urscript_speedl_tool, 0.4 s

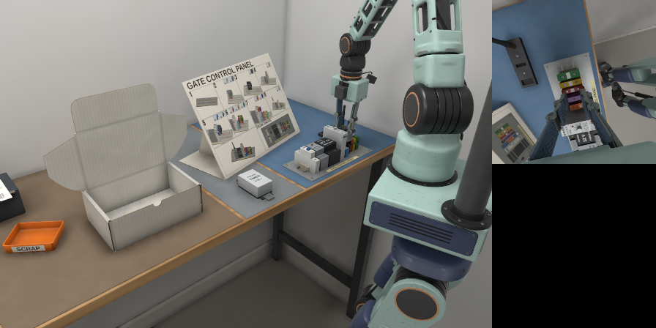R 313 546 1179, 1 100 1, 65 0 -76, 28. Base. Camera 617, 0 49 87, 100 0 0

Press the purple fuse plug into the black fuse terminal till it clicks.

speedl(in_tool([-0.001, -0.001, -0.027, 0.00, 0.00, 0.00]), a=5)
rq_move(221)
set_base([0.000, 0.000, 0.000])
